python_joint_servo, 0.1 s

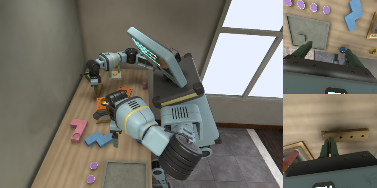R joints 122 31 -90 76 91 -90 33, 611 -203 891, 0 0 -100, 20 -98 0, 7. L joints 15 124 38 126 127 -84 50, 365 296 1058, 0 0 -100, 0 -100 0, 110. Torso joints 358. Base. Camera 275 786 1717, 0 -77 -64, -100 -5 7
right.servo_j([2.127, 0.547, -1.579, 1.334, 1.588, -1.577, 0.584])
right.gripper.move(0.007)
left.servo_j([0.259, 2.166, 0.660, 2.203, 2.216, -1.475, 0.879])
left.gripper.move(0.110)
torso.move(0.358)
base.move(0.000, 0.000, 0.000)

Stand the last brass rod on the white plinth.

right.servo_j([2.149, 0.548, -1.565, 1.334, 1.600, -1.606, 0.584])
right.gripper.move(0.000)
left.servo_j([0.261, 2.165, 0.660, 2.204, 2.216, -1.475, 0.880])
